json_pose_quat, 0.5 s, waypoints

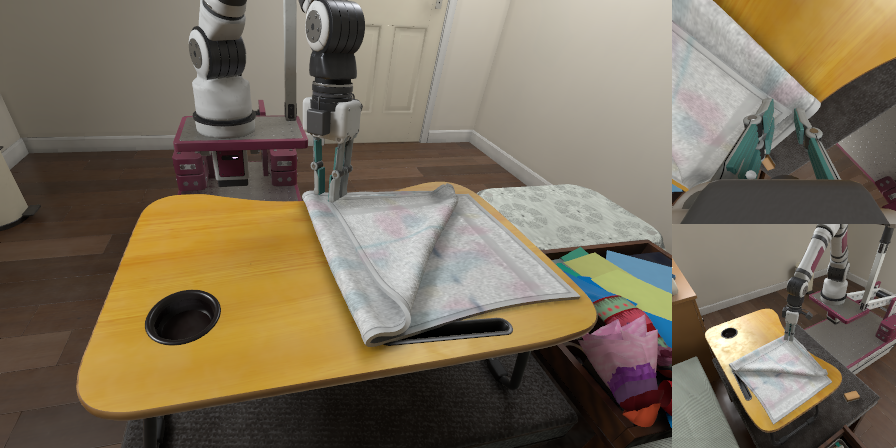R 845 194 293, 12 -1 -99, -71 -70 -8, 26. Camera 1389 66 600, -79 21 -57, 22 97 6
{"arm": {"position": [0.845, 0.194, 0.293], "rotation": [0.020, -0.921, 0.385, -0.058], "gripper": 0.026}}

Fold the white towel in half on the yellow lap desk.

{"arm": {"position": [0.848, 0.191, 0.283], "rotation": [0.020, -0.921, 0.384, -0.058]}}
